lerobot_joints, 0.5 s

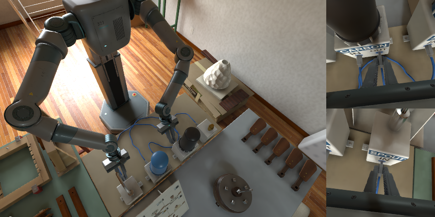R joints 79 51 -115 92 -135 52 69, 699 -433 55, 46 -20 -87, -9 -98 18, 16. L joints 73 3 -105 70 -131 61 77, 738 -74 55, 47 -5 -88, -11 -99 0, 16. Torso joints 820. Base. Camera 901 -400 1017, -33 40 -85, 69 72 6
{"right_j1.pos": 79.3, "right_j2.pos": 51.1, "right_j3.pos": -114.5, "right_j4.pos": 91.6, "right_j5.pos": -135.3, "right_j6.pos": 51.5, "right_j7.pos": 68.9, "right_grip.pos": 13, "left_j1.pos": 73.5, "left_j2.pos": 2.8, "left_j3.pos": -104.6, "left_j4.pos": 69.8, "left_j5.pos": -130.7, "left_j6.pos": 60.8, "left_j7.pos": 77.3, "left_grip.pos": 13, "t1.pos": 820.0, "forward.pos": 0.0, "left.pos": 0.0, "turn_left.pos": 0.0}

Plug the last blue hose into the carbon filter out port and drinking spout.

{"right_j1.pos": 78.5, "right_j2.pos": 48.9, "right_j3.pos": -113.8, "right_j4.pos": 86.1, "right_j5.pos": -134.2, "right_j6.pos": 48.8, "right_j7.pos": 66.5, "right_grip.pos": 0, "left_j1.pos": 72.8, "left_j2.pos": 0.6, "left_j3.pos": -104.2, "left_j4.pos": 62.8, "left_j5.pos": -130.3, "left_j6.pos": 57.6, "left_j7.pos": 73.7, "left_grip.pos": 0, "t1.pos": 820.1, "forward.pos": -0.8, "left.pos": 0.2, "turn_left.pos": 0.0}
